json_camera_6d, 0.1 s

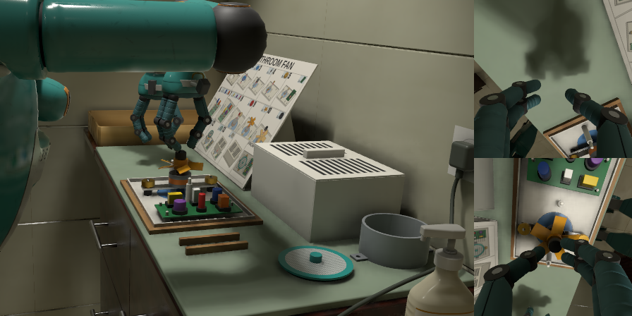R -105 -33 1057, -6 97 25, -82 10 -57, 21, tips 0 -19 146, 12 18 147, -12 19 147. L -185 -50 1258, -6 97 25, 97 11 -21, 33, tips 0 26 146, 12 -25 147, -12 -25 147. Base. Camera 362, 6 -97 -25
{"right": {"position": [-0.105, -0.033, 1.057], "rotation": [0.575, 0.240, -0.782, -0.816, 0.095, -0.570], "gripper": 0.021, "thumb": [0.000, -0.019, 0.146], "index": [0.012, 0.018, 0.147], "middle": [-0.012, 0.019, 0.147]}, "left": {"position": [-0.185, -0.050, 1.258], "rotation": [0.235, -0.227, 0.945, 0.970, 0.114, -0.213], "gripper": 0.033, "thumb": [0.000, 0.026, 0.146], "index": [0.012, -0.025, 0.147], "middle": [-0.012, -0.025, 0.147]}, "base": [0.000, 0.000, 0.000]}

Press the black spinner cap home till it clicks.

{"right": {"position": [-0.105, -0.032, 1.057], "rotation": [0.575, 0.240, -0.782, -0.816, 0.095, -0.570], "gripper": 0.012, "thumb": [0.000, -0.014, 0.146], "index": [0.012, 0.013, 0.147], "middle": [-0.012, 0.013, 0.147]}, "left": {"position": [-0.185, -0.050, 1.258], "rotation": [0.236, -0.225, 0.945, 0.970, 0.116, -0.214], "gripper": 0.034, "thumb": [0.000, 0.026, 0.146], "index": [0.012, -0.025, 0.147], "middle": [-0.012, -0.025, 0.147]}, "base": [0.000, 0.000, 0.000]}
